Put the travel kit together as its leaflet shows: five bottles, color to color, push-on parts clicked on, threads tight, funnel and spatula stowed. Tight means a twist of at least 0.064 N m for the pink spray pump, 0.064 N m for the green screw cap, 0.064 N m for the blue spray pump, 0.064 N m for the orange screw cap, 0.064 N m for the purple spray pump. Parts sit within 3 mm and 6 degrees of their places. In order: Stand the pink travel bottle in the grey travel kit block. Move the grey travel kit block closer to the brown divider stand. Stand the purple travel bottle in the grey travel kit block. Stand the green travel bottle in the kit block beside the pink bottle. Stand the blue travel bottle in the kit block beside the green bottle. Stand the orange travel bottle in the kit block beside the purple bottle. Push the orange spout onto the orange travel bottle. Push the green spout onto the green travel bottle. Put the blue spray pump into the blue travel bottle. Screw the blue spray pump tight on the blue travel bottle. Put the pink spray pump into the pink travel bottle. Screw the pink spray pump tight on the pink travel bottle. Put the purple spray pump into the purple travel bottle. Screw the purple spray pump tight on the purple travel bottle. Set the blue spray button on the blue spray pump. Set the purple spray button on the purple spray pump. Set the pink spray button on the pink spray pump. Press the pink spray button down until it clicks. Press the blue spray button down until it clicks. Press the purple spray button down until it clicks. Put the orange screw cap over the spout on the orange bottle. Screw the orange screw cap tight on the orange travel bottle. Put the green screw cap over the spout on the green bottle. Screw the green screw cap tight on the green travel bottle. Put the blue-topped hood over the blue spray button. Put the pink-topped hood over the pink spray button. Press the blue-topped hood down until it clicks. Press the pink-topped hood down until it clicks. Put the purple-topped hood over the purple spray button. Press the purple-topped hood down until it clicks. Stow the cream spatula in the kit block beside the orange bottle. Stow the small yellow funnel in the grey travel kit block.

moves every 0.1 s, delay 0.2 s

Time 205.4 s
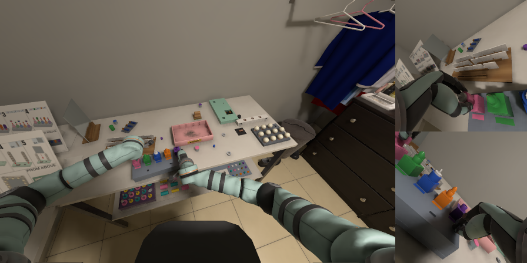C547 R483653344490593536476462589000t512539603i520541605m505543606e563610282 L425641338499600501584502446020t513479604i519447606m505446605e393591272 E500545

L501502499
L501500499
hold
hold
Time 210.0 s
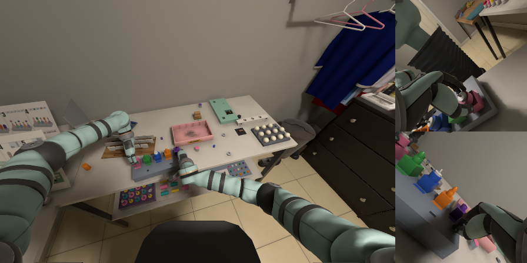C547 R483653344490593536476462589000t512540603i520541605m505543606e563610282 L425644337499600499454500589030t512482604i519440605m505439605e403573295 E500545

L500498500501490499500
L500498500501478499500
L500499499500467500500e481497486
L501499499500458500500
L500498499500454499500
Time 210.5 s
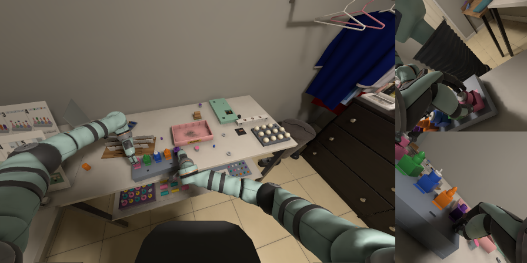C547 R483653344490593536476462589000t512540603i520541605m505543606e563610282 L425644337500600500440500580030t513482604i520439606m505439605e400573293 E500545

L500498500500452499500
L500498500500452500500e473490469
L500498500501453500500
L500499500501453500500
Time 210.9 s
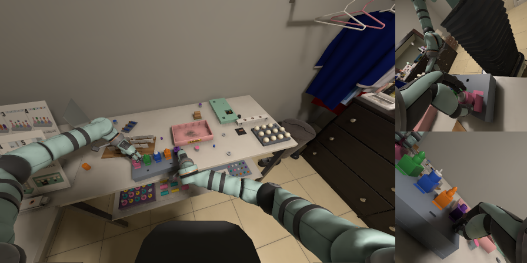C547 R483653344490593536476462589000t512540603i520541605m505543606e563610282 L425643337500600499403500524030t513482604i520439606m505439605e389571282 E500545

L501498500501454499500
L501498499501462499500e490479490
L501498499500470500500
L501498500500473500500
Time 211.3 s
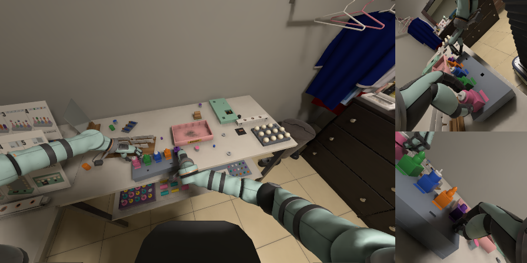C547 R483653344490593536476462589000t512540603i520541605m505543606e563610282 L425643338500600500415500447030t512482604i520439606m505439605e379562270 E500545

L501499499500474499500
L502499498500474499500e496510489
L501498499500472500500e495528480
L499498501501469500500
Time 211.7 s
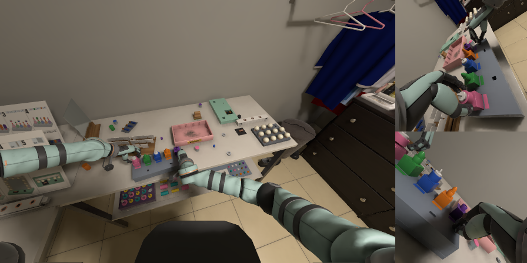C547 R483653344490593536476462589000t512540603i520541605m505543606e563610282 L425643337500600499443500418030t512482604i520439606m505439605e378558269 E500545

L500499501501463500500
L500498501500456501500
L500498501500452501500
L501499500501454501500
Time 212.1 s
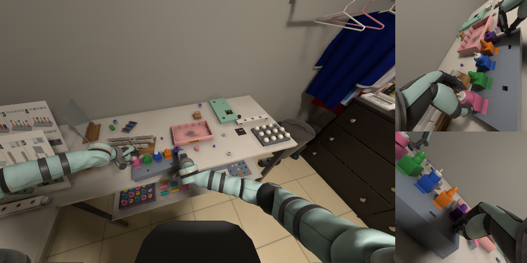C547 R483653344490593536476462589000t512540603i520541605m505543606e563610282 L425643338501600499492499400030t512482604i520439606m505439605e378571264 E500545

L501499499501463501500
L501499500500473501500
L501499500499485501500
hold
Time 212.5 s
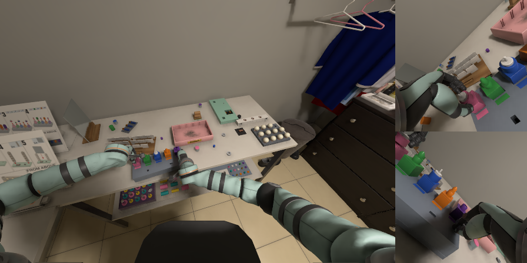C547 R483653344490593536476462589000t512540603i520541605m505543606e563610282 L425643338501600501547500412030t512482604i520439606m505439605e383581266 E500545

hold
Lt500498500i500504500m500503500
Lt500496500i500506500m500505500
Lt500496500i500506500
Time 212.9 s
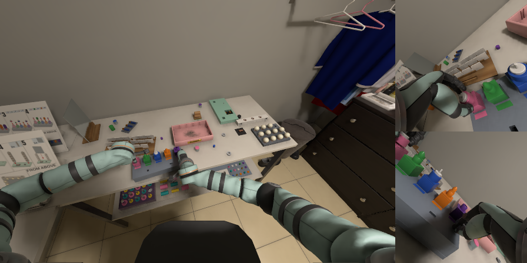C547 R483653344490593536476462589000t512540603i520541605m505543606e563610282 L425643338500600500559500419030t512482604i520439606m505439605e386584268 E500545

Lt500496500i500506500m500505500
Lt500501500i500502500m500505500
Lt500499500i499502499m500501500
Lt501494499i499503499m500501499
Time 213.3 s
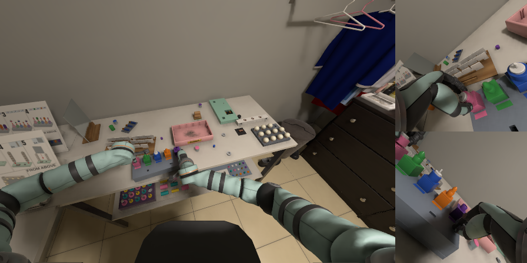C547 R483653344490593536476462589000t512540603i520541605m505543606e563610282 L425643338500600500558500419022t512479604i520445606m505444605e386584268 E500545

Lt501489498i499505499m500502499
L500499499500501500500t501491498i500504499m500502499
L500499499500509500500i499506499m500504499
L501499500500519500500t501492498
L501499500500530500500e485478492
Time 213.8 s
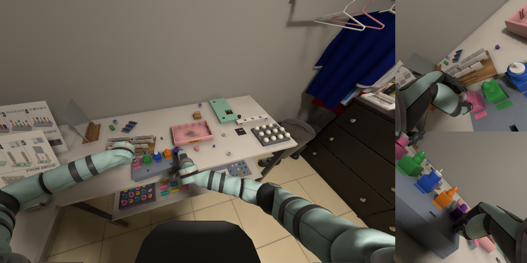C547 R483653344490593536476462589000t512540603i520541605m505543606e563610282 L425643338500600500558500418021t513479604i520446606m505445605e385584268 E500545

L501499499500538500500t500490498i499506498
L501499499500542499500t500489498m500504498
L501500499500543499500i499507498
L501500499499542499500t501489497
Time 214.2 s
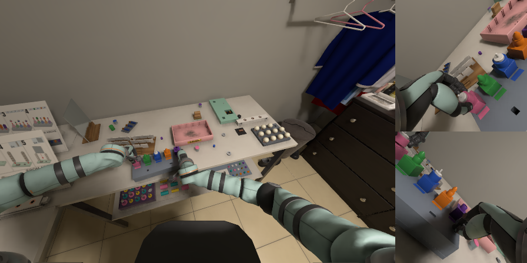C547 R483653344490593536476462589000t512540603i520541605m505543606e563610282 L425643338500600500511500401020t513479604i520446606m505445605e378572264 E500545

L501500499499541499500
L501499499500536499500e503467520
L499499500501529500500
L499499501500526501500
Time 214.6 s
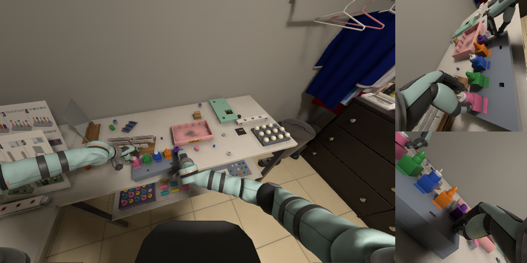C547 R483653344490593536476462589000t512540603i520541605m505543606e563610282 L426643337500600499455499411020t512478604i520446606m505445605e377563266 E500545

L500499500500531501500e503520500
L501500499500539500500
L501499498500542499500
L502499499500543499500
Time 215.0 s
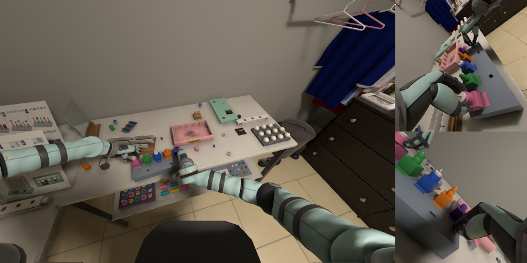C547 R483653344490593536476462589000t512540603i520541605m505543606e563610282 L425643338499600500421499439020t512478604i520446606m505445605e378561270 E500545

L502500500500543500500
L501499500500543501500
L501499499500543501500
L501499499500542501500e526503529
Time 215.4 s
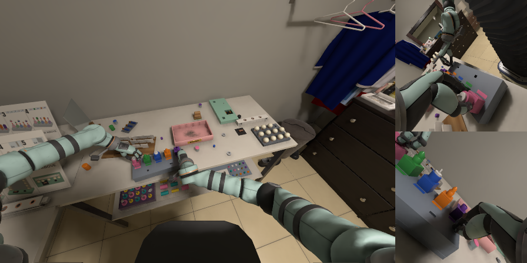C547 R483653344490593536476462589000t512540603i520541605m505543606e563610282 L425643338501600500400501508020t513478604i520446606m505445605e387571280 E500545

L501499499500542501500
L500499499500542502500
L500499500500536502500
L501499500500527501500t501490498i499506498m500504499
